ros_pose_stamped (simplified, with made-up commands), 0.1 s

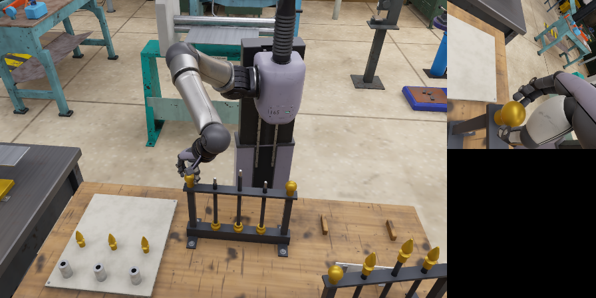R 434 -317 232, 0 0 -100, -77 -64 0, 37, tips 12 14 104, 20 64 106, 5 64 105, -8 34 55. Base. Camera 1177 -276 906, -79 6 -61, 7 100 0
pose: {position: {x: 0.4340, y: -0.3175, z: 0.2320}, orientation: {x: -0.904, y: 0.427, z: -0.002, w: 0.000}}
gripper: {position: 0.0370}
thumb: {thumb_x: 0.0123, thumb_y: 0.0142, thumb_z: 0.1044}
index: {index_x: 0.0197, index_y: 0.0637, index_z: 0.1058}
middle: {middle_x: 0.0053, middle_y: 0.0638, middle_z: 0.1054}
ring: {ring_x: -0.0081, ring_y: 0.0338, ring_z: 0.0554}
base: {forward: 0.0000, left: 0.0000, turn_left: 0.000}

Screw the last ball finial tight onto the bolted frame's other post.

pose: {position: {x: 0.4347, y: -0.3197, z: 0.2321}, orientation: {x: -0.994, y: 0.109, z: 0.001, w: 0.001}}
gripper: {position: 0.0369}
thumb: {thumb_x: 0.0124, thumb_y: 0.0136, thumb_z: 0.1045}
index: {index_x: 0.0197, index_y: 0.0636, index_z: 0.1058}
middle: {middle_x: 0.0052, middle_y: 0.0643, middle_z: 0.1054}
ring: {ring_x: -0.0081, ring_y: 0.0338, ring_z: 0.0555}
base: {forward: 0.0000, left: 0.0001, turn_left: 0.000}
